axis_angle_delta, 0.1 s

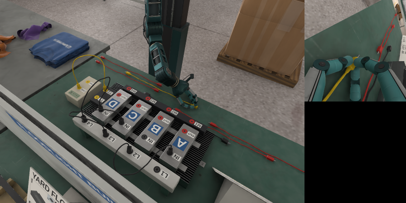R 227 380 18, 1 82 -57, 87 27 41, 7, tips 0 -14 151, 5 3 151, -13 8 151. Base. Camera 918 547 769, -57 -36 -74, -55 83 3

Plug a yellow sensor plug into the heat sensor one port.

position: -0.1 -0.2 0.1; rotation: -0.88 0.48 0.02 0.4; gripper: 0.0; thumb: 0.0 0.7 -0.3; index: -0.7 -0.4 -0.4; middle: 0.9 -0.5 -0.4
